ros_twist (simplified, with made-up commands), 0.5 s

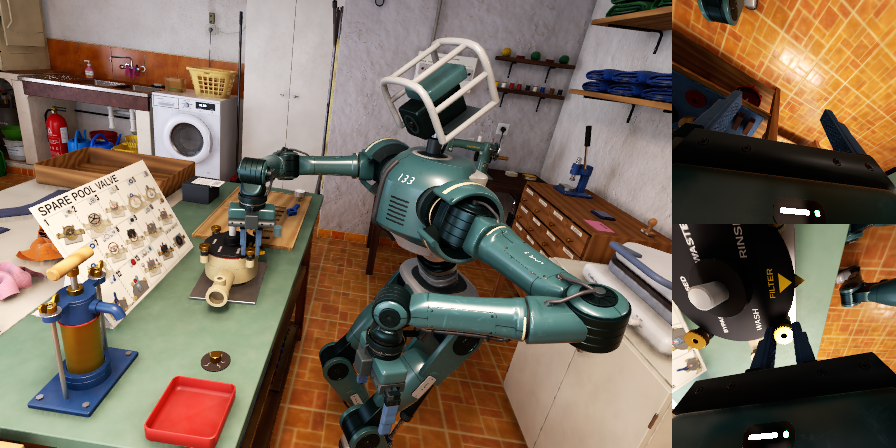R 474 -26 952, 0 0 -100, -100 10 0, 23. L 281 403 853, 0 0 -100, 0 100 0, 110. Base. Camera 571 916 1437, -29 -88 -38, -96 27 12

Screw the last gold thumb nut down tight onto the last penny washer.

right_twist: {linear: {x: 0.000, y: 0.001, z: 0.000}, angular: {x: 0.00, y: 0.00, z: 1.70}}
right_gripper: {position: 0.034}
left_twist: {linear: {x: 0.000, y: 0.000, z: 0.000}, angular: {x: 0.00, y: 0.00, z: 0.00}}
left_gripper: {position: 0.110}
cmd_vel: {linear: {x: 0.000, y: 0.000}, angular: {z: 0.000}}
